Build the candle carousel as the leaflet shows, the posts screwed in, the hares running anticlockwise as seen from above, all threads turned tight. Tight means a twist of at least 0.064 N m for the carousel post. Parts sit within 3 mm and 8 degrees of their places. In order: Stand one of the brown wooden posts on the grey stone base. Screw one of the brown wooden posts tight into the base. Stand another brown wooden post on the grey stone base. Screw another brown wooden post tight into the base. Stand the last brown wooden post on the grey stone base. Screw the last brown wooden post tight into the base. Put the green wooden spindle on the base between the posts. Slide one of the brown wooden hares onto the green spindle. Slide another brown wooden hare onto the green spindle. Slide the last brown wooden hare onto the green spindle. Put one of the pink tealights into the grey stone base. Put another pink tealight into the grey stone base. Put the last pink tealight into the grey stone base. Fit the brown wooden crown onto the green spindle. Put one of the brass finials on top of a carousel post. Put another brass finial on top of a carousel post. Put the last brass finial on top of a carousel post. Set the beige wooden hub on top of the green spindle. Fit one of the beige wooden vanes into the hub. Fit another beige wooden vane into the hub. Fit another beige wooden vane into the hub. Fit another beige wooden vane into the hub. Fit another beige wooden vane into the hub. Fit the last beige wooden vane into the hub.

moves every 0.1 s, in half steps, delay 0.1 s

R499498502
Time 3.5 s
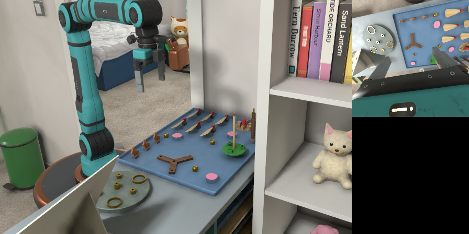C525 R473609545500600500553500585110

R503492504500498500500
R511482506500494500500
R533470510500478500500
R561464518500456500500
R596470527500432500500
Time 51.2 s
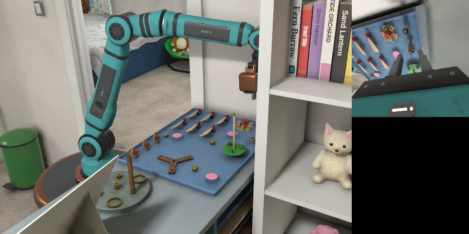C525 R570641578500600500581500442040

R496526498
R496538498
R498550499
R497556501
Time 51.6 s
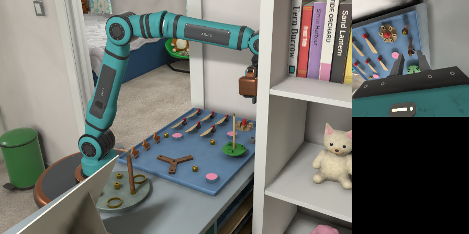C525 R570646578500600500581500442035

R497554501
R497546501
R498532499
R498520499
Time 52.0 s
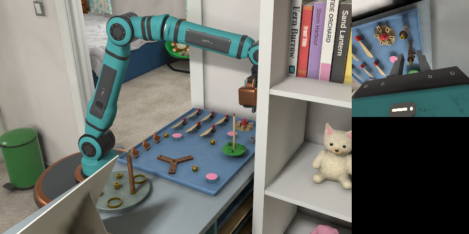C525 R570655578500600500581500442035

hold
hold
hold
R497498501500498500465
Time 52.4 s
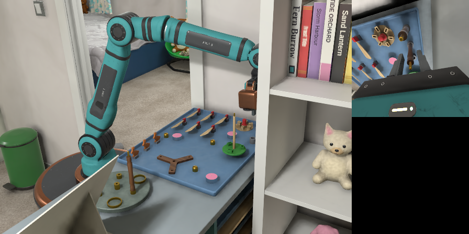C525 R570657578500600500581500442035

hold
hold
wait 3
R498488499
R498478499
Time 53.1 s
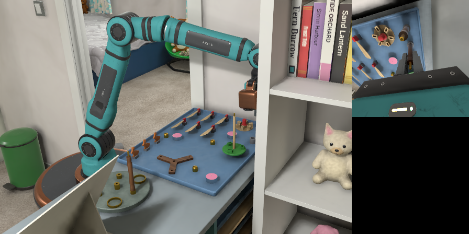C525 R570657578500600500582500442014

R496458498
R490442497500498500500
R476428490500484500500
R456422480500464500500
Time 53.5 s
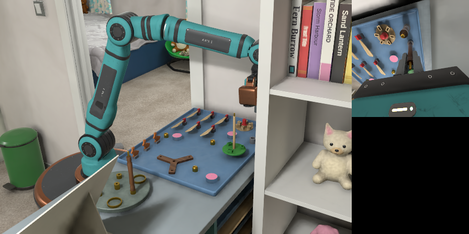C525 R570652578500600500582500443014

R428428465500434500500
R405436453500410500500
R384450442500392500500
R372460438500384500500
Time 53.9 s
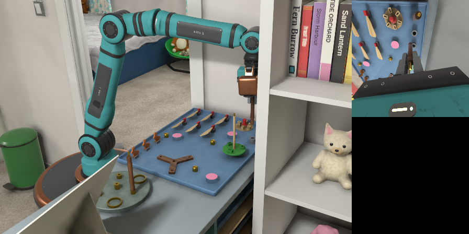C525 R560641573500600500595500470014

R367470435500380500500
R365476435500380500500
R364480432500382500500
R362482431499384502500
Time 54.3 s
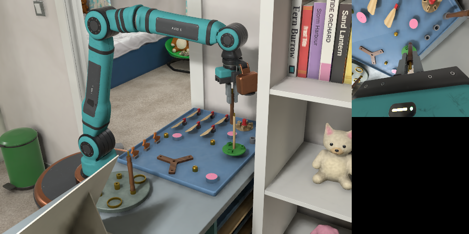C525 R539635563500600500593500537014

R360486432499386502500
R360488432499386502500
R360490432500386500500
R360492432500386500500
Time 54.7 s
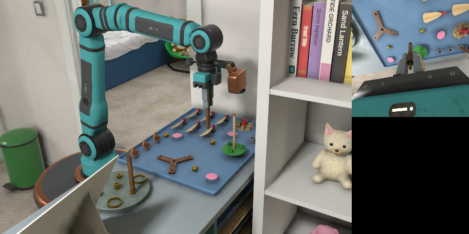C525 R519633552500600500558500582014

R360494432500386500500
R361498433499386502500
R361500433499386502500
R363504434499386502500
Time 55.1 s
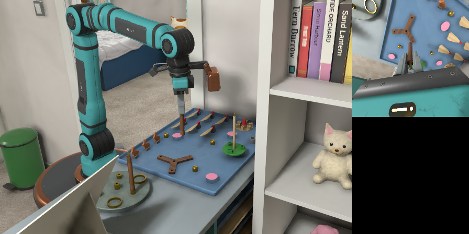C525 R496632541501600500496500600014

R365506435499388502500
R369510436499388502500
R371512436499386502500
R375520437499384502500
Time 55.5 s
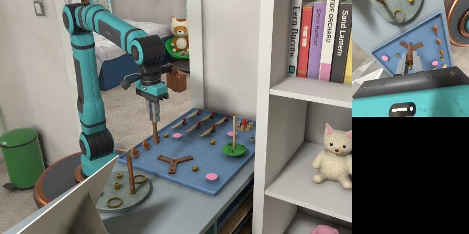C525 R474633530501600500436500577014

R378528439499382502500
R388540447499392502500
R408550457499412502500
R433554468499438502500
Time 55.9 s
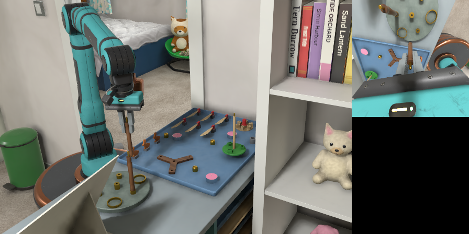C525 R451638518501600500401501513014

R460550482498464504500
R482534491
R494518499
hold
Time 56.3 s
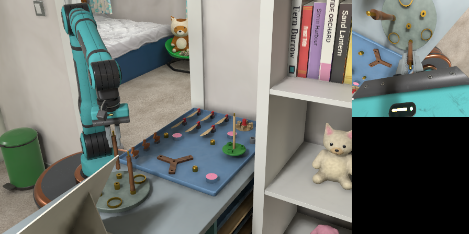C525 R442647513500600500401500485014

hold
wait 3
R500498504
R502496505
hold
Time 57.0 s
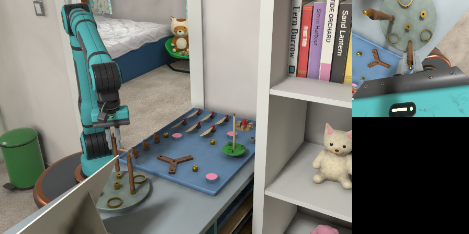C525 R442648513500600500401500485014

hold
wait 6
R499502502501500498500
R499508502
R499516502
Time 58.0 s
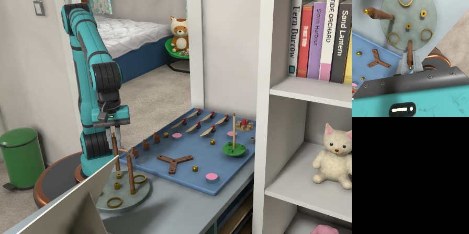C525 R442648514500600500401500485014

R498518504
R498516504
R498510504
hold
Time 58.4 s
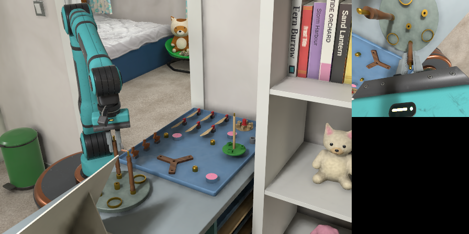C525 R442651514500600500401500484014

R499502502500500500500
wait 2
R501502503500544500500
R501502503500590500500
R501502503500626500500
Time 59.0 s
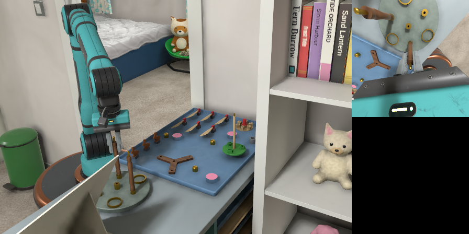C525 R442651514500600501401500489014

R501502503500636500500
R499502502500640500500
R499502502501640498500
R499502502501640498500
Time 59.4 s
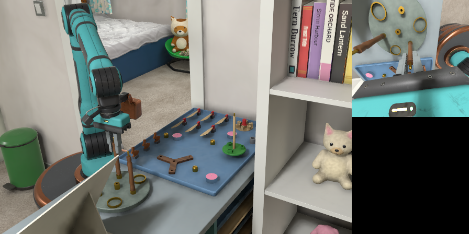C525 R442651514500600500419500558014

R499502502500640500500
R499502502500640500500
R499502502498640499500
R499502502498640499500
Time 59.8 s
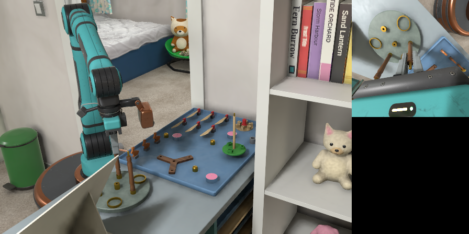C525 R442651513501600500485500599014

R499502502498642499500
R499502502500642500500
R499502502500642500500
R499502502500640500500
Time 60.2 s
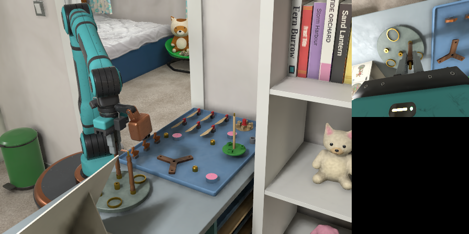C525 R442651513501600500561500579014

R499502502498640499500
R499502502500640500500
R499502502500640500500
R499502502500640500500
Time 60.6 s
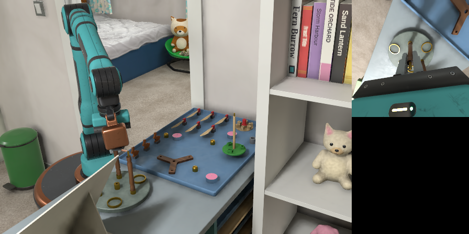C525 R442651513500600499599500511014

R499502502499640502500
R499502502499640502500
R499502502500640500500
R499502502500642500500
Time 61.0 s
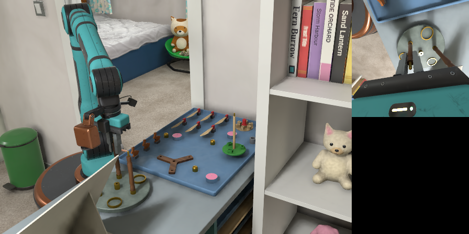C525 R442651513500600500577500436014

R499502502500642500500
R501502503500640500500
R501500503500640500500
R501500503500640500500
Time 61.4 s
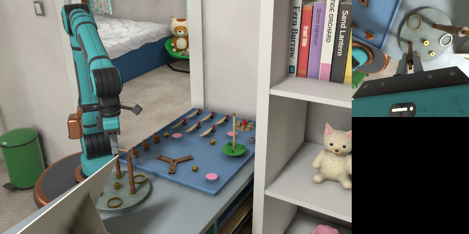C525 R442651513500600500507500400014

R501498503500642500500
R501496503500642500500
R499496502500612500500
R499496502500568500500
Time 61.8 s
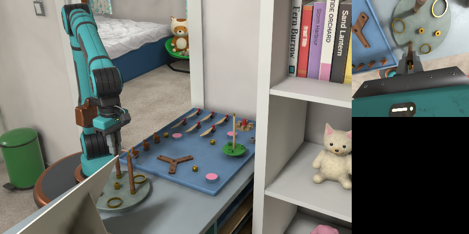C525 R442651514499600500433500426014

hold
hold
hold
hold
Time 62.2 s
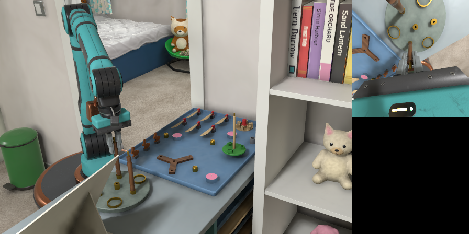C525 R442651514500600501414500449014

R499496502500500500510
R501496503500500500509
hold
hold
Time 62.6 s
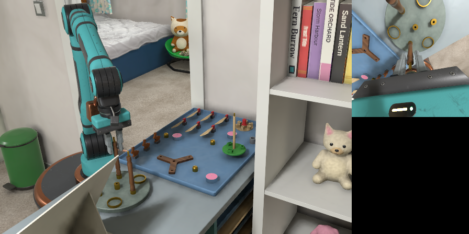C525 R442651513500600501414500449023

R498496504500488500500
R498496504500446500500
R499498502500400500500
R499498502500368500500
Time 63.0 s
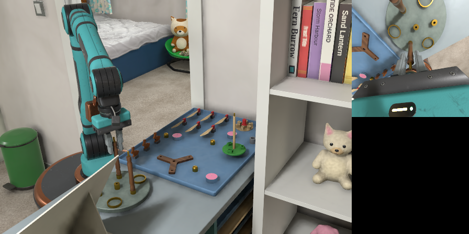C525 R442651514500600501416500446023

R499498502500358500500
R499498502500356500500
R499498502498356499500
R501498503498354499500
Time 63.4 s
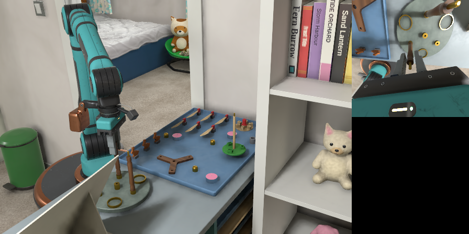C525 R442651513499600501482501402023

R500498504498356499500
R500498504500358500500
R499498502500360500500
R499498502500360500500
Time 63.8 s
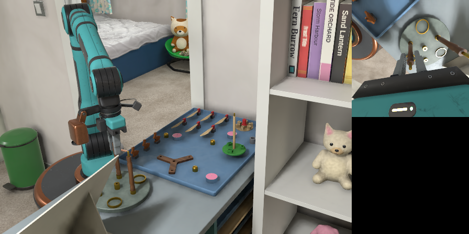C525 R442651514500600500561500421023

R499496502498360499500
R499496502498362499500
R499496502498362499500
R499498502500360500500
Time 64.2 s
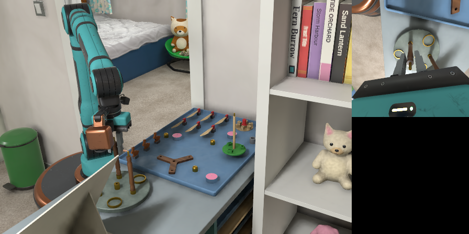C525 R442651514500600500599500489023

R499498502500358500500
R498498504500356500500
R499498502501356498500
R500498504501354498500
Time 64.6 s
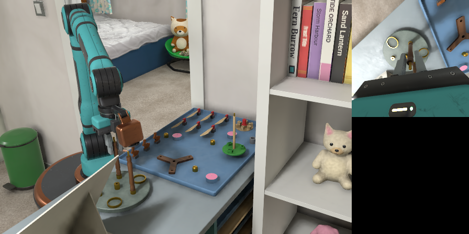C525 R442652513500600499576501565023

R501498503500354500500
R499498502500354500500
R499498502500356500500
R499498502500356500500
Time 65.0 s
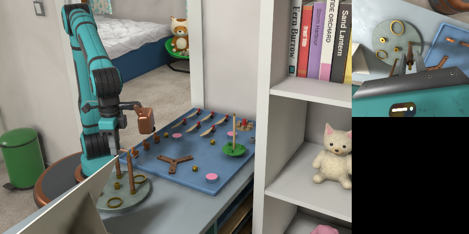C525 R442652514500600499502501600023

R499498502500360500500
R499498502500396500500
hold
hold
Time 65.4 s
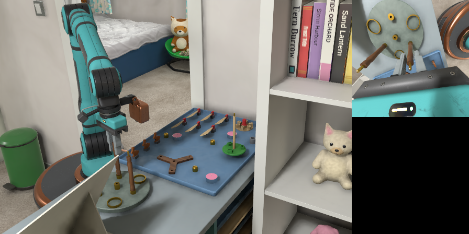C525 R442652513501600500431501572023

hold
R500496504499500502500
hold
hold
